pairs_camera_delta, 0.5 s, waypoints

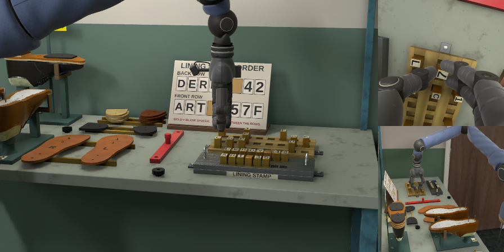R 88 -11 1693, 0 97 26, 7 -26 96, 9, tips 0 -18 176, 15 8 178, -15 18 178. Base. Camera 1294, -1 -97 -25

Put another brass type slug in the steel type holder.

position x=+27 y=-7 z=-56 rotation rx=+0.4 ry=-40.3 rz=-11.4 grip=-9 thumb thumb_x=+0 thumb_y=+6 thumb_z=-2 index index_x=+0 index_y=-2 index_z=-1 middle middle_x=+0 middle_y=-7 middle_z=-2 | base forward=+0 left=+0 turn_left=+0.0
